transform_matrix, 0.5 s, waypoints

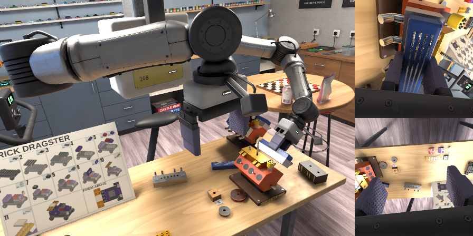R 603 -148 432, 0 0 -100, 0 -100 0, 94. L 426 279 141, -8 -70 -71, -8 -70 71, 33. Base. Camera 889 -380 645, -79 43 -43, 51 85 -8
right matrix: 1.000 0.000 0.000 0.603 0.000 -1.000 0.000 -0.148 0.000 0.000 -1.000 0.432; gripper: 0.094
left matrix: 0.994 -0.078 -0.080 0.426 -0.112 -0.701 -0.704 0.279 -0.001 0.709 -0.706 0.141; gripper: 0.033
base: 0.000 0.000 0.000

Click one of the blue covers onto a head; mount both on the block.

left matrix: 0.993 -0.082 -0.080 0.426 -0.115 -0.702 -0.703 0.277 0.001 0.708 -0.707 0.138; gripper: 0.000
